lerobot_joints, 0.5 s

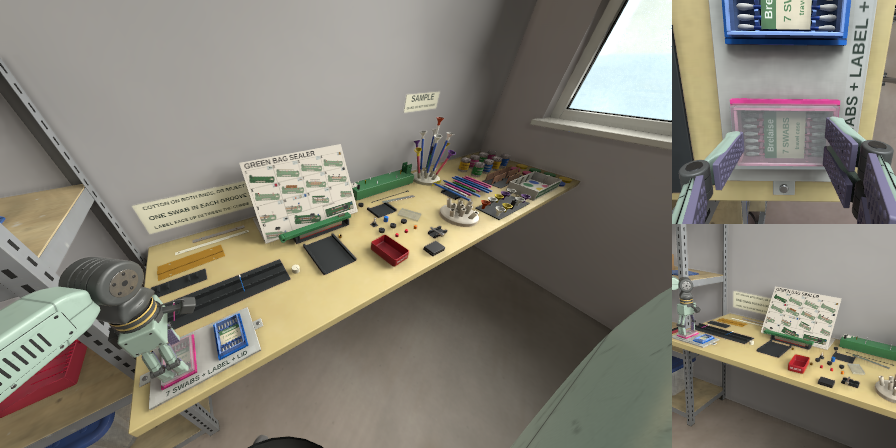R joints -83 103 89 122 78 84 51, 605 147 40, 0 0 -100, -100 -1 0, 70. Torso joints 574. Base. Camera 229 -45 558, 69 -41 -59, -51 -86 0
{"j1.pos": -83.1, "j2.pos": 103.1, "j3.pos": 88.7, "j4.pos": 122.2, "j5.pos": 78.5, "j6.pos": 84.1, "j7.pos": 50.7, "grip.pos": 58, "t1.pos": 573.5, "forward.pos": 0.0, "left.pos": 0.0, "turn_left.pos": 0.0}

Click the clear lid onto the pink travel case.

{"j1.pos": -82.8, "j2.pos": 102.2, "j3.pos": 90.6, "j4.pos": 122.3, "j5.pos": 80.1, "j6.pos": 83.1, "j7.pos": 50.4, "grip.pos": 55, "t1.pos": 572.2, "forward.pos": 0.0, "left.pos": -0.1, "turn_left.pos": 0.0}
